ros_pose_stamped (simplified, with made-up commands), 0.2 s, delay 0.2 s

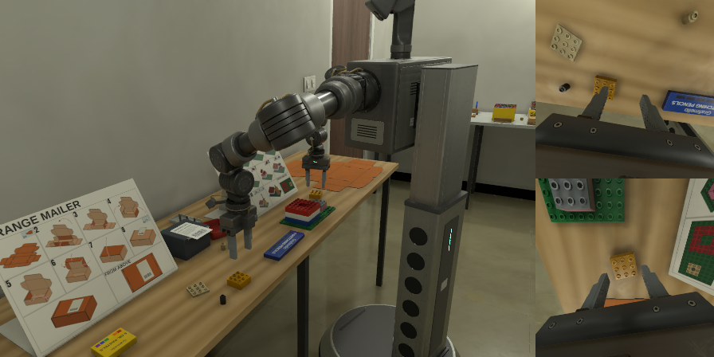R 403 -10 59, 0 0 -100, 89 46 0, 56. L 165 602 80, 0 -1 -100, 21 -98 1, 56. Base. Camera -630 1229 633, 69 -64 -32, -69 -73 -3
right_pose: {position: {x: 0.4032, y: -0.0099, z: 0.0585}, orientation: {x: -0.521, y: -0.854, z: -0.001, w: 0.001}}
right_gripper: {position: 0.0560}
left_pose: {position: {x: 0.1649, y: 0.6021, z: 0.0805}, orientation: {x: 0.995, y: 0.103, z: -0.002, w: 0.004}}
left_gripper: {position: 0.0556}
base: {forward: 0.0000, left: 0.0000, turn_left: 0.000}

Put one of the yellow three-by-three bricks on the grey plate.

right_pose: {position: {x: 0.4036, y: -0.0103, z: 0.0581}, orientation: {x: -0.521, y: -0.854, z: -0.001, w: 0.001}}
left_pose: {position: {x: 0.1365, y: 0.6380, z: 0.0584}, orientation: {x: 0.995, y: 0.102, z: -0.002, w: 0.002}}
